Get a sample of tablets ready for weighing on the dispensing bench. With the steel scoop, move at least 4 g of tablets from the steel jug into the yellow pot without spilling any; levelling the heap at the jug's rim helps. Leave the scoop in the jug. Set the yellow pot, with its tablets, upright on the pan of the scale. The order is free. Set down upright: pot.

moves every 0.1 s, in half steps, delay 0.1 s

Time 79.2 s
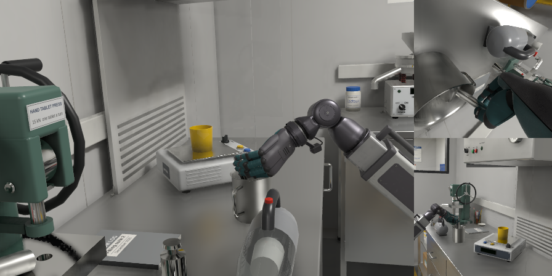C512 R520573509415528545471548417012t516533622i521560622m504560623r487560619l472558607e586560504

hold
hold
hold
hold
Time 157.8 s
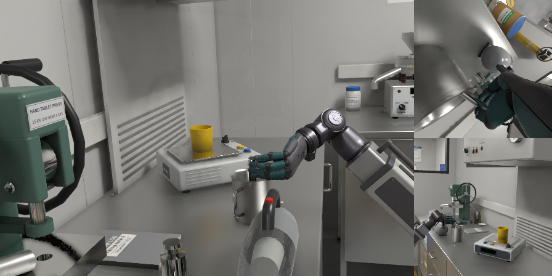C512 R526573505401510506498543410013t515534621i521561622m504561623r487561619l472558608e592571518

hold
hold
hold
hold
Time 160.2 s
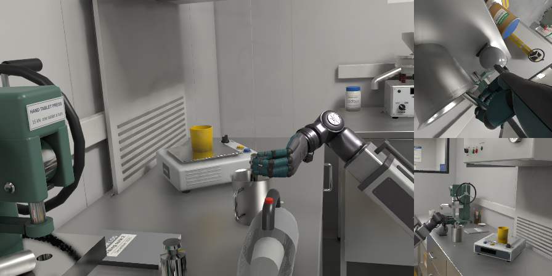C512 R528573508400506497505537407013t515534621i521561622m504561623r488561619l472558608e593573523

R509500509495464498500
R508500508495470498500
R499500502496494498500
R490500493496518498500
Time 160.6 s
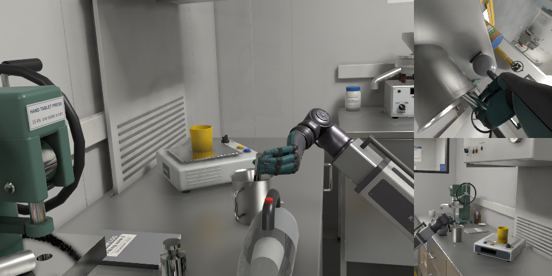C512 R530572508403506475526534410013t515534621i521561622m504561623r488561619l472558608e588572534

R487500490494530499500
R487500490494534499500
R486500492494536499500
R486500492494536499500
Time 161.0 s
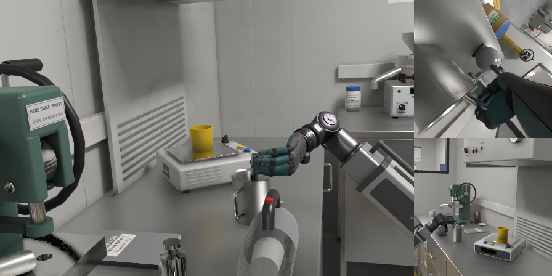C512 R528573508400507493509531405013t514533621i521561622m504561623r488562619l472558608e591573527

R485500494494536499500
R487500494495532502500
R491498496497520501500t503520492m500495499
hold
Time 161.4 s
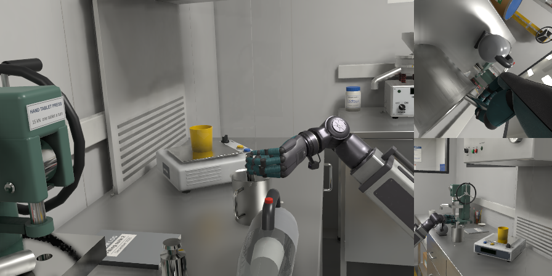C512 R525572508402507517485527405013t514533622i521560622m504561622r488562619l472558608e594575517

hold
hold
hold
hold
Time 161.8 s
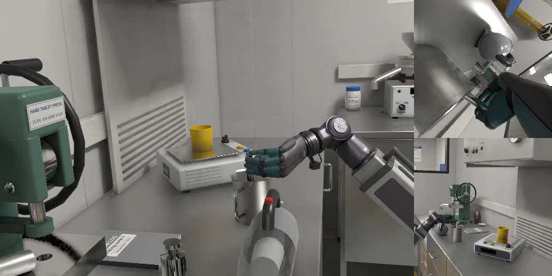C512 R525572508402507521482527405013t514533622i521560622m504561623r488562619l472558608e595575515

hold
hold
hold
hold
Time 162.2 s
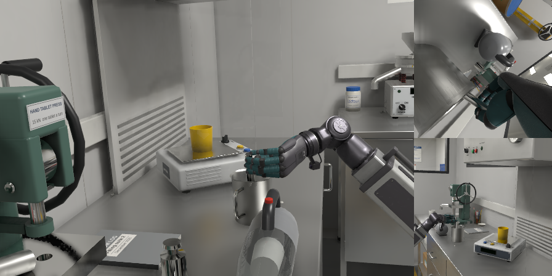C512 R525572508402507521482527405013t514533622i521560622m504561623r488562619l472558608e595575515

hold
hold
R504502500497486501500
R510502502496472500500
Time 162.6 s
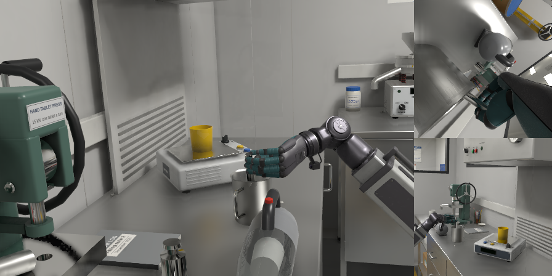C512 R525572507402507521482527405013t514533622i521560622m504561623r488562619l472558608e595575515

R511500505496466500500
R511498505496466498500
R511500505496466498500
R510500507497466501500
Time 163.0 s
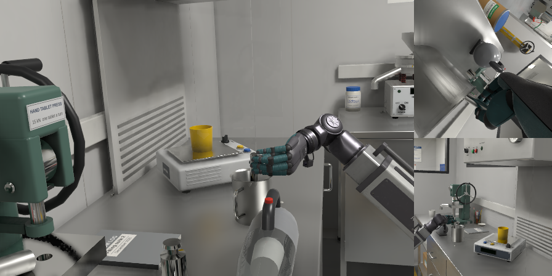C512 R528572508400507496506524403013t514533622i521560622m504561623r488562619l472558608e593575525

R510500507497464501500
R508500506496470498500t504521492r500495498
R500500500496494498500
R492500494496518498500
